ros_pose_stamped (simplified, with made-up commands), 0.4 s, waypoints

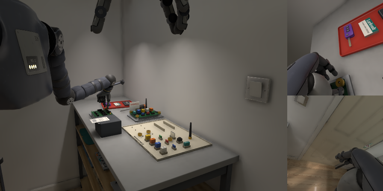R 400 -270 454, 0 0 -100, 100 0 0, 96, tips 15 -12 123, 21 106 124, 4 106 125, -13 107 122, -28 104 102. L 213 747 52, 1 0 -100, 57 -82 0, 16, tips 15 -25 124, 15 -69 125, 6 -45 73, -10 -40 66, -21 -39 60. Base. Camera 390 -574 414, 6 97 -21, 100 -6 0
right_pose: {position: {x: 0.3999, y: -0.2697, z: 0.4536}, orientation: {x: -0.707, y: -0.707, z: 0.000, w: 0.000}}
right_gripper: {position: 0.0960}
right_thumb: {thumb_x: 0.0150, thumb_y: -0.0120, thumb_z: 0.1231}
right_index: {index_x: 0.0211, index_y: 0.1056, index_z: 0.1242}
right_middle: {middle_x: 0.0040, middle_y: 0.1063, middle_z: 0.1253}
right_ring: {ring_x: -0.0125, ring_y: 0.1067, ring_z: 0.1216}
right_little: {little_x: -0.0281, little_y: 0.1044, little_z: 0.1022}
left_pose: {position: {x: 0.2133, y: 0.7469, z: 0.0523}, orientation: {x: -0.954, y: -0.301, z: -0.007, w: 0.000}}
left_gripper: {position: 0.0163}
left_thumb: {thumb_x: 0.0148, thumb_y: -0.0254, thumb_z: 0.1242}
left_index: {index_x: 0.0154, index_y: -0.0686, index_z: 0.1251}
left_middle: {middle_x: 0.0062, middle_y: -0.0447, middle_z: 0.0725}
left_ring: {ring_x: -0.0100, ring_y: -0.0400, ring_z: 0.0655}
left_little: {little_x: -0.0214, little_y: -0.0391, little_z: 0.0596}
base: {forward: 0.0000, left: 0.0000, turn_left: 0.000}

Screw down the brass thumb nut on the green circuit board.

right_pose: {position: {x: 0.3998, y: -0.2698, z: 0.4536}, orientation: {x: -0.707, y: -0.707, z: 0.000, w: 0.000}}
left_pose: {position: {x: 0.2125, y: 0.7466, z: 0.0457}, orientation: {x: -0.820, y: -0.572, z: 0.001, w: 0.001}}
left_gripper: {position: 0.0159}
left_thumb: {thumb_x: 0.0150, thumb_y: -0.0259, thumb_z: 0.1242}
left_index: {index_x: 0.0150, index_y: -0.0676, index_z: 0.1250}
left_middle: {middle_x: 0.0062, middle_y: -0.0438, middle_z: 0.0733}
left_ring: {ring_x: -0.0100, ring_y: -0.0401, ring_z: 0.0657}
left_little: {little_x: -0.0211, little_y: -0.0391, little_z: 0.0597}
base: {forward: 0.0000, left: 0.0001, turn_left: 0.000}
